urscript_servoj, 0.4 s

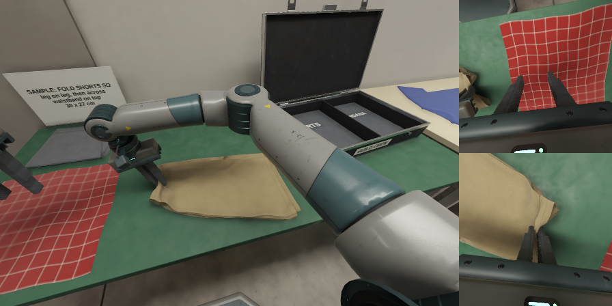R joints 91 -7 -93 80 -90 100 -93, 551 117 38, 0 -23 -97, 0 97 -23, 9. L joints 98 68 -77 117 102 -106 51, 487 396 181, 0 0 -100, 1 100 0, 54. Torso joints 593. Base. Head -14 43. Camera 136 -18 523, 71 -18 -68, -25 -97 0
servoj([1.5837, -0.1146, -1.6315, 1.3932, -1.5676, 1.7456, -1.6317]) # right
rq_move(237) # right
servoj([1.7092, 1.1850, -1.3469, 2.0493, 1.7812, -1.8572, 0.8940]) # left
rq_move(147) # left
set_torso([0.593])
set_base([0.000, 0.000, 0.0000])
set_head([-0.2521, 0.7500])

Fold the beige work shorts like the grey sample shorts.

servoj([1.6265, -0.0070, -1.5605, 1.5132, -1.5233, 1.7420, -1.6193]) # right
rq_move(245) # right
servoj([1.7087, 1.1865, -1.3470, 2.0503, 1.7807, -1.8567, 0.8934]) # left
set_base([0.000, 0.000, 0.0004])
